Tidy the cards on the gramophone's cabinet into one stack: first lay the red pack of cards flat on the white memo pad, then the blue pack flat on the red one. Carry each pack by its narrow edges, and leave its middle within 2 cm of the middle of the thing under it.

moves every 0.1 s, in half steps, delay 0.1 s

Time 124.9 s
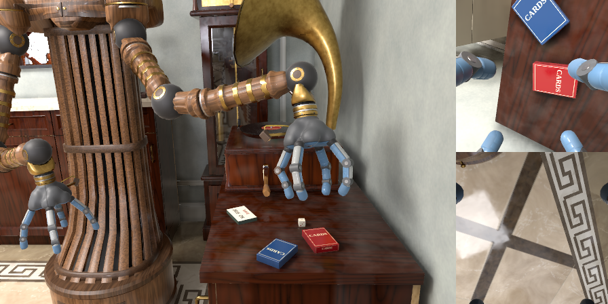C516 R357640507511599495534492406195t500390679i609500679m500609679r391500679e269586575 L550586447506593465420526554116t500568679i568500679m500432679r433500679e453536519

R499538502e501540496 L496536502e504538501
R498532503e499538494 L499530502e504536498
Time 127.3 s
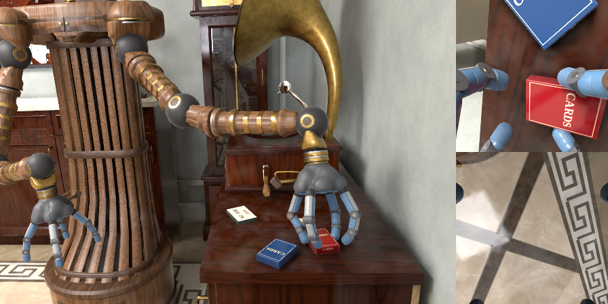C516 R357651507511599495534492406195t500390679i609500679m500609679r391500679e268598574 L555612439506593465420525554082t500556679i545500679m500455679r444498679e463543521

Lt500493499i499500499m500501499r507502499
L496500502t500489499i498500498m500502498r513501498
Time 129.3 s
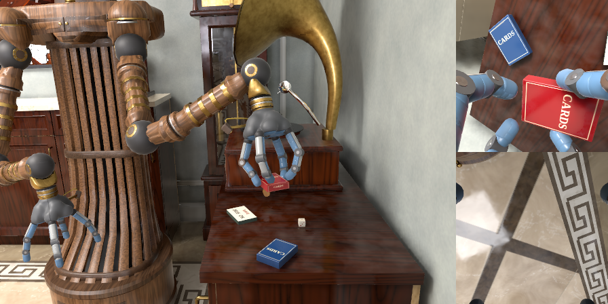C516 R357651507511599495534492406195t500390679i609500679m500609679r391500679e268598574 L524581469514593466411527536069t500551679i536500675m500463676r448496679e427566521

L436502560502488504500e447536519
L449506547503492502500
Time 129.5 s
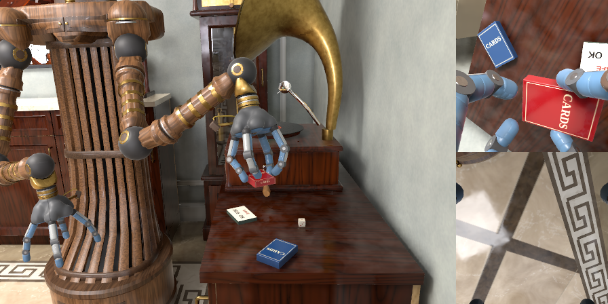C516 R357651507511599495534492406195t500390679i609500679m500609679r391500679e268598574 L517581475515593466409526531069t500552679i536500675m500463676r448496679e421570523

L463508535503494502500
L479506519
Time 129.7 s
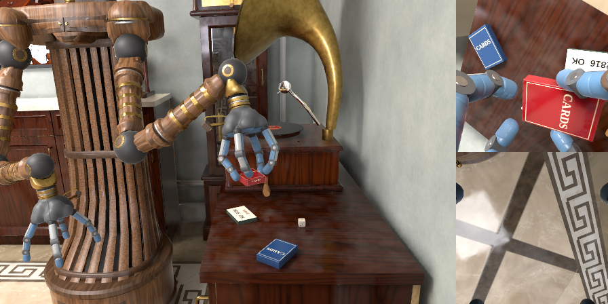C516 R357651507511599495534492406195t500390679i609500679m500609679r391500679e268598574 L512582479516593467408526529069t500552679i536500675m500463676r448496679e417573525

hold
L498496503
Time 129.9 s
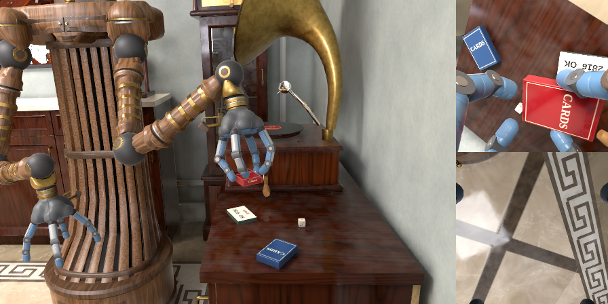C516 R357651507511599495534492406195t500390679i609500679m500609679r391500679e268598574 L512582480515593467408526529069t500552679i536500675m500463676r448496679e417574526

hold
L498498503
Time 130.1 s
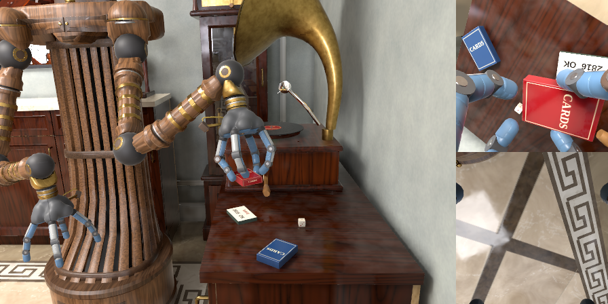C516 R357651507511599495534492406195t500390679i609500679m500609679r391500679e268598574 L512582480515593467408525529069t500552679i536500675m500463676r448496679e417573526

L497512505
L491528509
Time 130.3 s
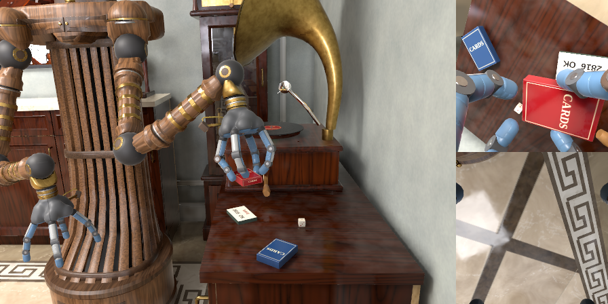C516 R357651507511599495534492406195t500390679i609500679m500609679r391500679e268598574 L512583480515593467408525529069t500552679i536500675m500463676r448496679e417573526

L488548514
L486566517501498498500
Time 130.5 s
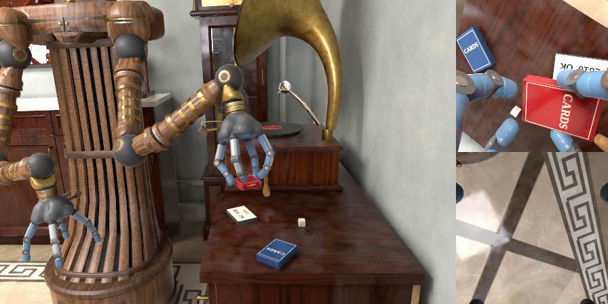C516 R357651507511599495534492406195t500390679i609500679m500609679r391500679e268598574 L510589481515593468408525529069t500552679i536500675m500463676r448496679e415577529

L486572517
L487570515
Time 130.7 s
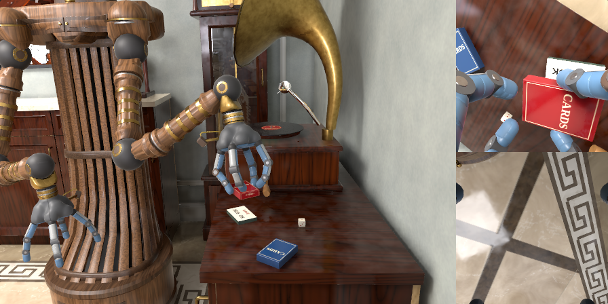C516 R357651507511599495534492406195t500390679i609500679m500609679r391500679e268598574 L509597483516594468408525529069t500552679i536500675m500463676r448496679e412582535

L490560510
L495548507e487518522
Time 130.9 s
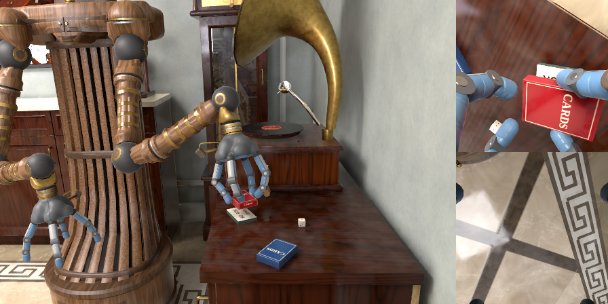C516 R357651507511599495534492406195t500390679i609500679m500609679r391500679e268598574 L508603484516594468408525529069t500552679i536500675m500463676r448496679e411584537

L498532503e489508512
L499522502t500493498r509504498
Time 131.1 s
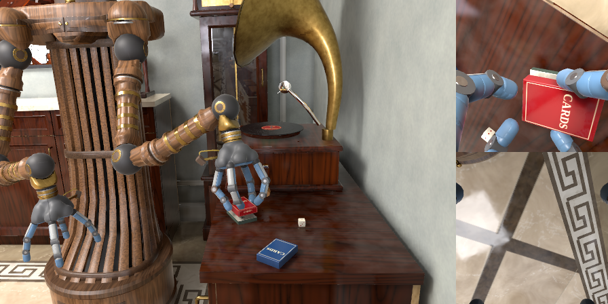C516 R357651507511599495534492406195t500390679i609500679m500609679r391500679e268598574 L508609484516593468408525529069t500552679i536500675m500463676r448496679e409587541

L499512502t500497499r504503499
L499504502t500501500r499500500
